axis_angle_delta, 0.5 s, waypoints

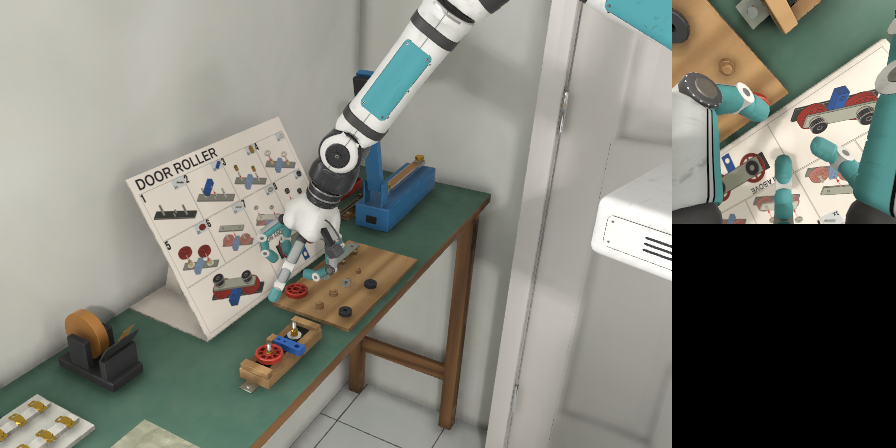R 640 327 83, 34 19 -92, 89 25 38, 52, tips 0 -34 135, 112 -37 130, 20 28 135, -20 27 135, -113 -36 129. Camera -153 959 665, 65 -61 -44, -68 -73 1

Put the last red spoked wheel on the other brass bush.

position: 2.2 -2.9 -3.1; rotation: -0.50 0.86 0.04 22.3; gripper: 5.2; index: 0.0 0.0 0.0; middle: 0.1 0.0 0.0; ring: 0.0 0.0 0.0; little: 0.0 0.0 0.0
